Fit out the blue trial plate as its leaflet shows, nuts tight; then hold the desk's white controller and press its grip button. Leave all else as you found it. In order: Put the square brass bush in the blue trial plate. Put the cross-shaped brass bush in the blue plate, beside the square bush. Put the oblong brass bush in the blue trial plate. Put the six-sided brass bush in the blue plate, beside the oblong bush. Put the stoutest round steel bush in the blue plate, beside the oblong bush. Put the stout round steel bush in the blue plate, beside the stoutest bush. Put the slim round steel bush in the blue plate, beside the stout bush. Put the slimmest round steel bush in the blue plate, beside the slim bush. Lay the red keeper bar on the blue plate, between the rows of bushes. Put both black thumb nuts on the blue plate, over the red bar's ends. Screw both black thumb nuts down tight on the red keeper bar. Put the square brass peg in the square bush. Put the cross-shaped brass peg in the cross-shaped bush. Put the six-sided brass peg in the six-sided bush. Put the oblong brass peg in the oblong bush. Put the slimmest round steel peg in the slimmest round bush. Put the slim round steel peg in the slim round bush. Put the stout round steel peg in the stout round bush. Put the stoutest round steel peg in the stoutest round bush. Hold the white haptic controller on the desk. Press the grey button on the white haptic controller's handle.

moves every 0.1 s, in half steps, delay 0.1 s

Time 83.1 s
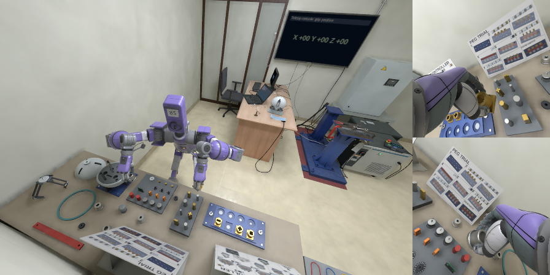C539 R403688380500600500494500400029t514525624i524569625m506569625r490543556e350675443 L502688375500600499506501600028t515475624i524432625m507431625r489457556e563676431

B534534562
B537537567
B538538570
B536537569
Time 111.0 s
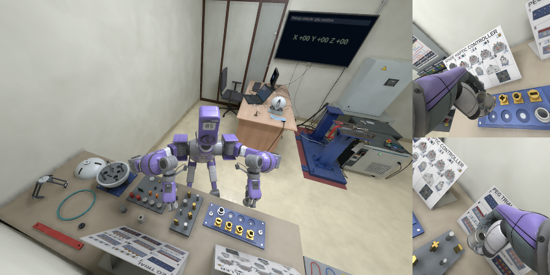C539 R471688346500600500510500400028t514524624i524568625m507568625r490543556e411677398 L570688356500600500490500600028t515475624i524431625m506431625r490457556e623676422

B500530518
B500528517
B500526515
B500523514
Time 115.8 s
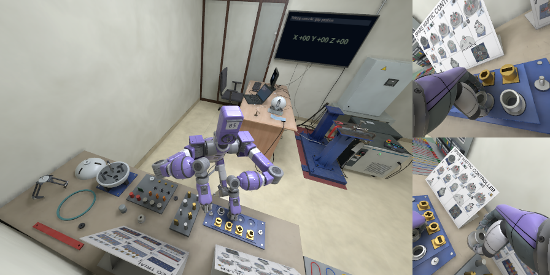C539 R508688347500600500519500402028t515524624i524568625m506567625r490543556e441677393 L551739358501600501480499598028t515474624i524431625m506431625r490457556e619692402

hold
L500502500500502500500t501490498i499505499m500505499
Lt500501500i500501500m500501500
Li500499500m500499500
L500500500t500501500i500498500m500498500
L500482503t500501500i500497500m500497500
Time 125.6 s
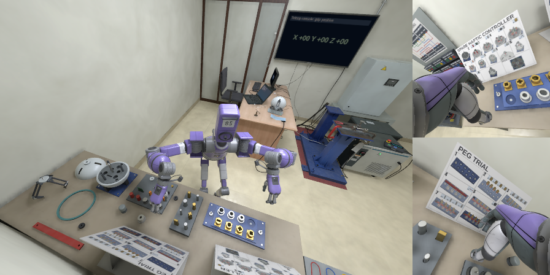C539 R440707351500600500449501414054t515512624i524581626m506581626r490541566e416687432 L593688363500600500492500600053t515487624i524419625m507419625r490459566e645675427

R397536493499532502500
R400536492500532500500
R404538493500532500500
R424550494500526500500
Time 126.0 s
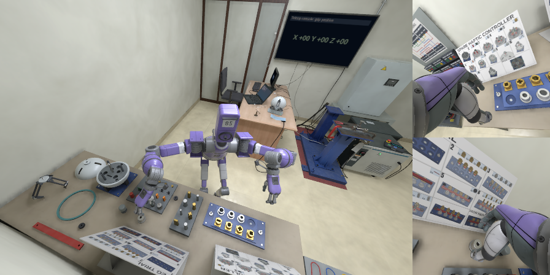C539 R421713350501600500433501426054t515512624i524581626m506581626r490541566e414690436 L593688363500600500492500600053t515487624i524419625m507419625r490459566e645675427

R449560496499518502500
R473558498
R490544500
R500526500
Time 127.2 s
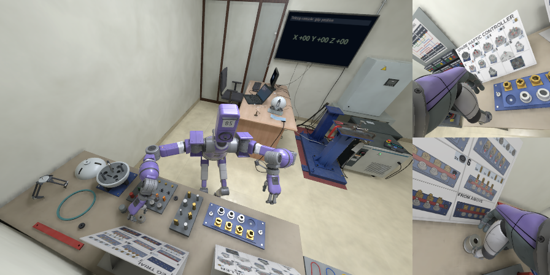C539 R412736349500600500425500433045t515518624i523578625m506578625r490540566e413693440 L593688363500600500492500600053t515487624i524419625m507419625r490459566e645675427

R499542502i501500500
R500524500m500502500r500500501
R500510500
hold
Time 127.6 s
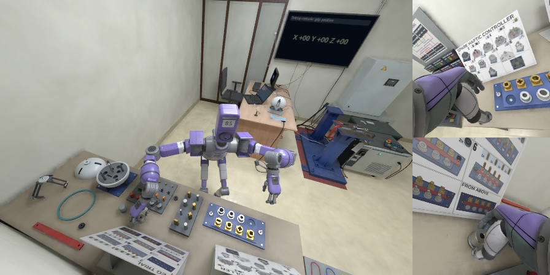C539 R412742350500600500425500433048t515516624i524578625m506579625r490540566e412694440 L593688363500600500492500600053t515487624i524419625m507419625r490459566e645675427

Rt500503500i500497500m500497500
Rt500508500i500491500m500491500
Rt500512500i500488500m500488500
Rt500511500i500489500m500489500
Rt500502500i499499500m500499500
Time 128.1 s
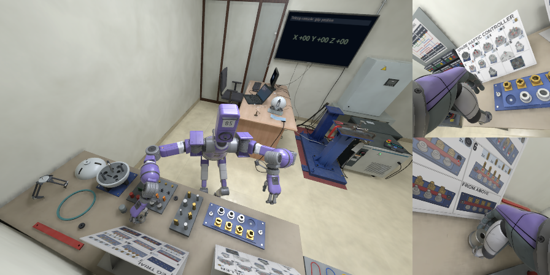C539 R412742350500600500425500433031t515524624i524570626m506570625r490540566e412694440 L593688363500600500492500600053t515487624i524419625m507419625r490459566e645675427

Rt501509498i499497499m500498498r500500497
Rt502518495i498494498m500494497
Rt502518495i499492498m500492497r500500497
Rt502520494i499489497m500489496r500500497
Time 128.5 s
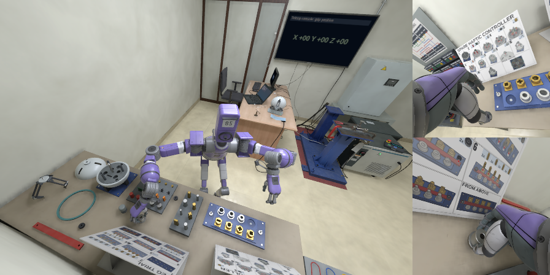C539 R412742350500600500425500433029t515525624i524569625m506570625r490540564e412694440 L593688363500600500492500600053t515487624i524419625m507419625r490459566e645675427

Rm500489497
Rt501519495r500500497
Rr500501497
hold
R500496500t501520494r500501497
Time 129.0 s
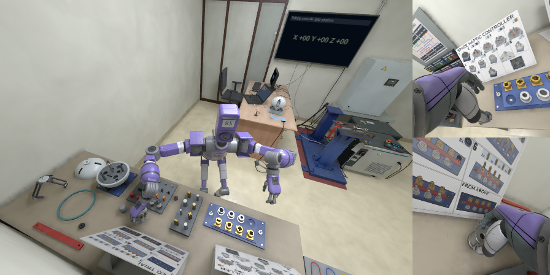C539 R412742350500600500425500433029t515525624i524569625m506569625r490541559e412694440 L593688363500600500492500600053t515487624i524419625m507419625r490459566e645675427

R500480500
R500458500
R507442501r500501499
R517434501500496500500e501486493
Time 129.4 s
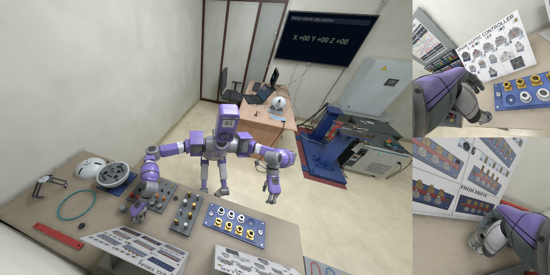C539 R412736350500600500425500433029t515526624i524569625m506569625r490542557e413693440 L593688363500600500492500600053t515487624i524419625m507419625r490459566e645675427

R540434502500486500500e501484496
R564440504500478500500e501486496
R586446506502472501500e505492488
R593450507502470501500e507490479
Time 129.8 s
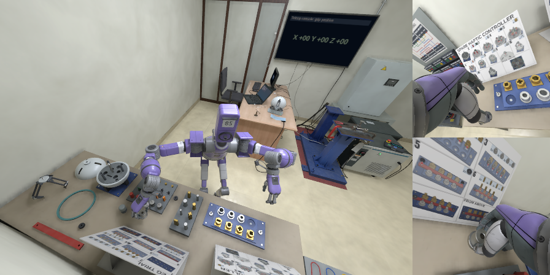C539 R421724350500600500433500426029t515526624i524569625m506569625r490543556e413691439 L593688363500600500492500600053t515487624i524419625m507419625r490459566e645675427

R600448508500468500500
R600448508501468498500
R600450508501468498500
R597450505500468500500
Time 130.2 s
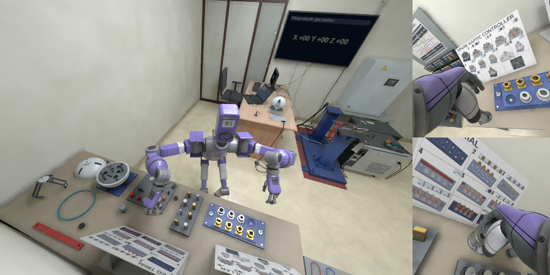C539 R442714352500600500451500413029t515526624i524569625m506569625r490543556e415689433 L593688363500600500492500600053t515487624i524419625m507419625r490459566e645675427

R596450507500468500500
R599448506501468498500e524478455
R600450508501468498500e528474453
R597450508500470500500t503520494r500501499e530474455 Le502500501
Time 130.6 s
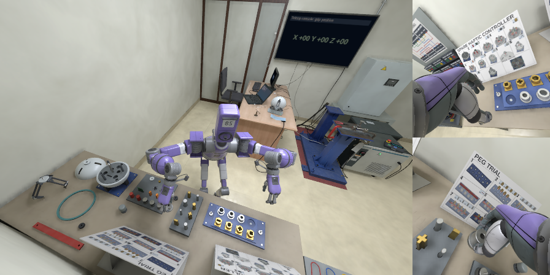C539 R462704353500600500472500404029t515526624i524569625m506569625r490543556e420685424 L593688363500600500492500600053t515487624i524419625m507419625r490459566e645674427

R597450508500468500500e538476451
R599448506498468499500e542472449
R593452507501470498500e541474454
R581456505501474498500e539476459
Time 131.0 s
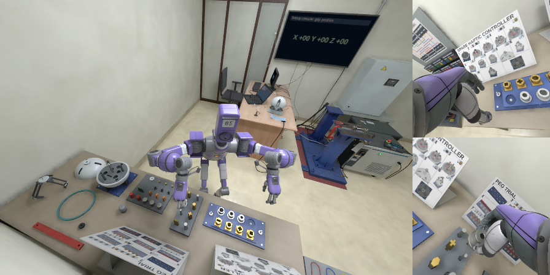C539 R482694354499600500494500400028t515526624i524569625m506569625r490544555e428680414 L593688363500600500492500600053t515487624i524419625m507419625r490459566e645675426

R564466504500478500500e535480467
R546476504498484499500e525484479
R522488502
R507492501
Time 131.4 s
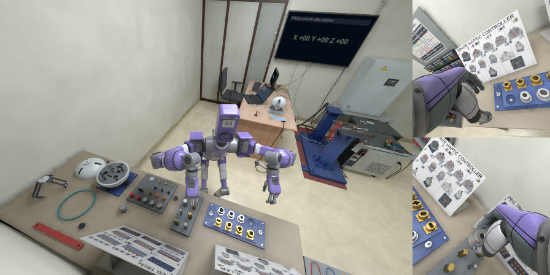C539 R494688355500600500508500400028t516526624i524569625m506569625r490544555e433677409 L593688363500600500492500600053t515487624i524419625m507419625r490459566e645675426

R500498500
hold
hold
B500505505
B501513514
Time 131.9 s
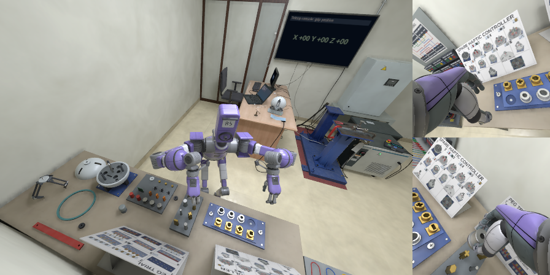C539 R494688355500600500508500400028t516526624i524569625m506569625r490544555e434677409 L593688363500600500492500600053t515487624i524419625m507419625r490459566e646675427

B501521523
B501528529
B500530531
B500529530
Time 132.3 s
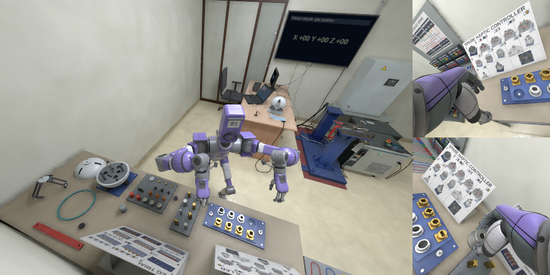C539 R512688353500600500514500401028t516526624i524569625m506569625r490544555e450677403 L610688367500600500485500599053t515487624i524419625m507419625r490459566e660675436

B501523524
B501515516
hold
hold
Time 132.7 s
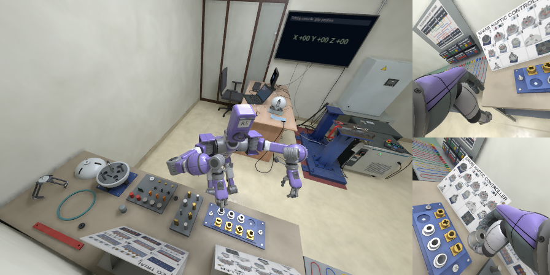C539 R530688353500600500520500402028t516526624i524569625m506569625r490544555e462677399 L627688373500600500479500598053t515487624i524419625m507419625r490459566e670675443

hold
hold
hold
hold
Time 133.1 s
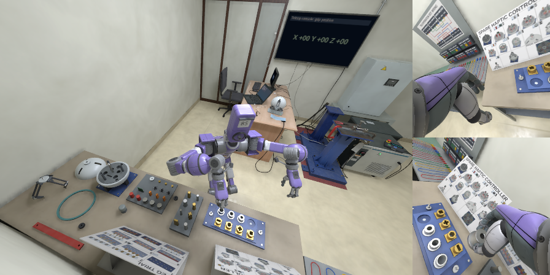C539 R529688353500600500520500402028t516526624i524569625m506569625r490544555e461677399 L626688373500600500479500598053t515487624i524419625m507419625r490459566e669675443

hold
R520510498500498500500
R544524497500496500500
R569542495500494500500
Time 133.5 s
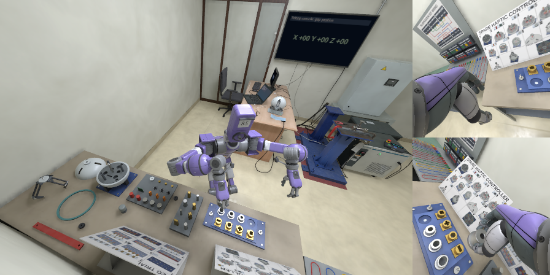C539 R533690352500600500521500402028t516526624i524569625m506569625r490544555e464677397 L626688373500600500479500598053t515487624i524419625m507419625r490459566e669675443

R583550494499492502500
R596556491499490502500
R600558492499490502500e563514464
R601560491500490500500e569514467
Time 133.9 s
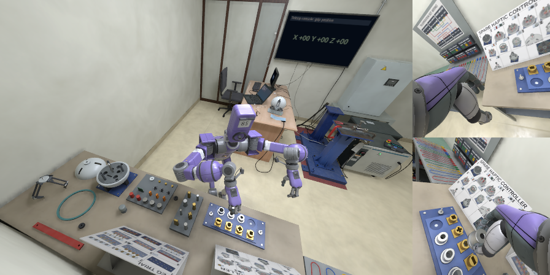C539 R551702351499600500528500404028t516526624i524569625m506569625r490544555e475680390 L626688373500600500479500598053t515487624i524419625m507419625r490459566e669675443

R600560492500492500500e572520469
R600562492500492500500e578524471
R600560492497490500500e576522477
R584564492497492500500
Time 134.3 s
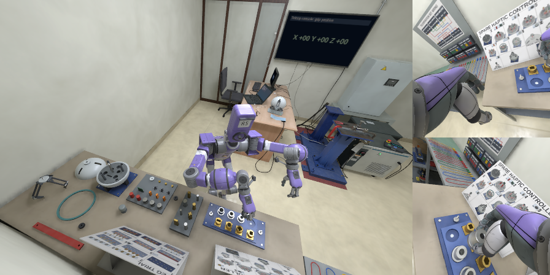C539 R571714349498600500534500406028t516526624i524569625m506569625r490544555e491685384 L626688373500600500479500598053t515487624i524419625m507419625r490459566e669675443

R572568495498494499500
R539564496500496500500
R517560498
R503552500
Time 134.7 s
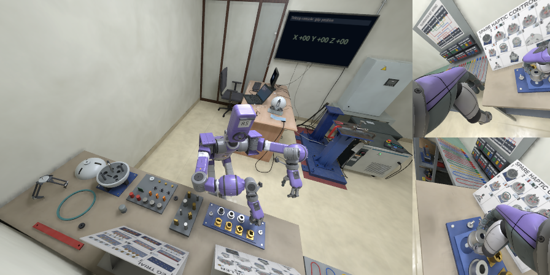C539 R581728348498600500537500407028t516526624i524569625m506569625r490544555e499692382 L626688373500600500479500598053t515487624i524419625m507419625r490459566e669675443

R500542500498500499500
R500524500
hold
hold
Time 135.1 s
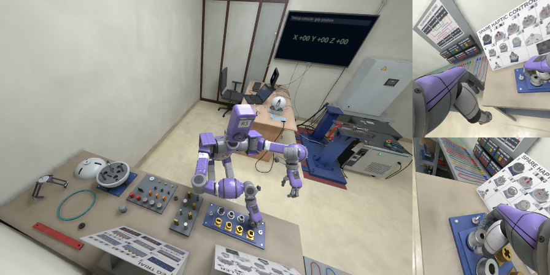C539 R582734348498600499537500407028t516526624i524569625m506569625r490544555e498695382 L626688373500600500479500598053t515487624i524419625m507419625r490459566e669675443

hold
hold
Rt501520494m499489496
R497496500
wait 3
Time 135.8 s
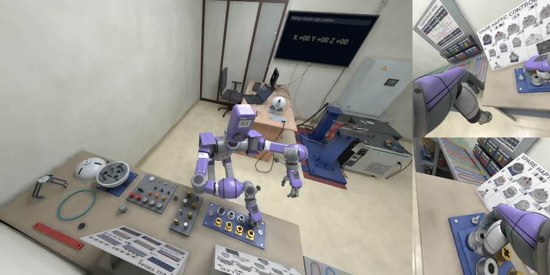C539 R581734348498600499537500407028t515526624i524569625m506569625r490544555e498695382 L626688373500600500479500598053t515487624i524419625m507419625r490459566e669675443

R501506498
R501512498499500502500e503498500
R501516498
R500512500
R500514500
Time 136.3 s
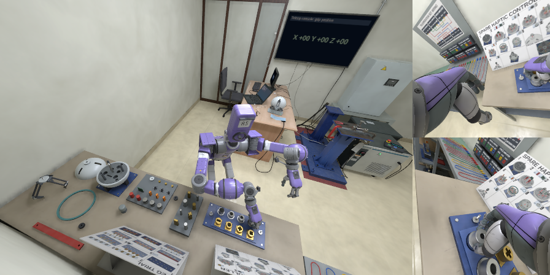C539 R582737348498600498537499407028t515526624i524569625m506569625r490544555e498696382 L626688373500600500479500598053t515487624i524419625m507419625r490459566e669675443

R500512500
R498510499
hold
hold
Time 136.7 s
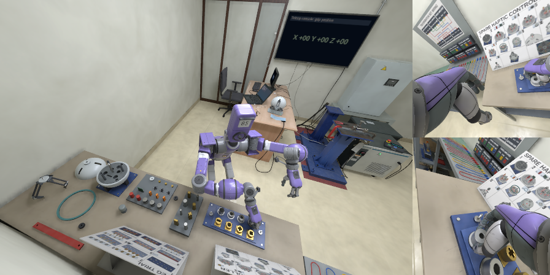C539 R582739348498600498537499407028t515525624i524569625m505568625r490544555e498697382 L626688373500600500479500598053t515487624i524419625m507419625r490459566e669675443

hold
R500502500500502500500t500515496i499493498m500493497
Rt500505499i500498500m500497499
Rt500499500i500501500m500501500
R500500500t500499500i500501500m500501500
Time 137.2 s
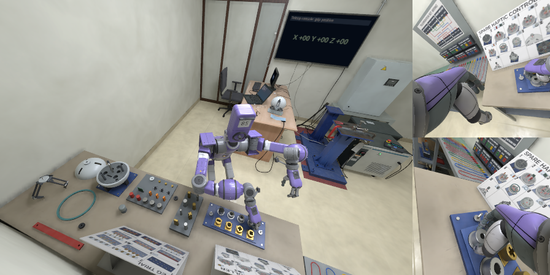C539 R582739348498600498536499407030t515524624i525570625m505569625r490544555e498697382 L626688373500600500479500598053t515487624i524419625m507419625r490459566e669675443

R500482500t500498500i500502500m500502500
R500462500t500498500i500502500m500502500
R497444500t500494500i500506500m500506500r500499502
R492438501500502500500t500497500i499502500m500503500r500498504
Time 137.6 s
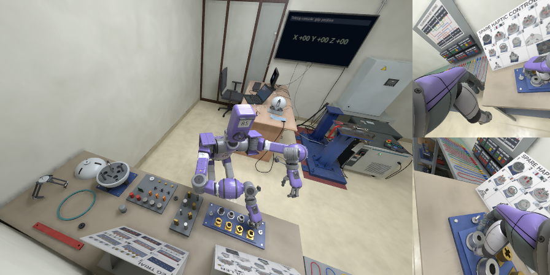C539 R581732348498600498536499407036t515522624i525573625m505572625r490543556e499694382 L626688373500600500479500598053t515487624i524419625m507419625r490459566e669675443

R475434502t500493500i499507500m501507500r500499505e479462503
R455436504500504500500t500493500i499506500m501507500r500499505
R432438506501506498500i500506500r500499505
R418440508503508500500m500503500r500499505
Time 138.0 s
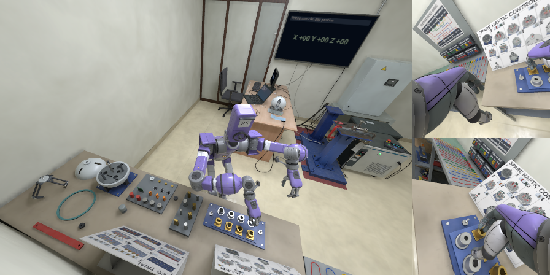C539 R573719349498600498533499406052t515514624i524580625m506581625r490541562e492687383 L626688373500600500479500598053t515487624i524419625m507419625r490459566e670675443

R413438508503508500500r500499504
R413438508501508498500
R411436510500508500500e429472529
R413440508500508500500e439474530
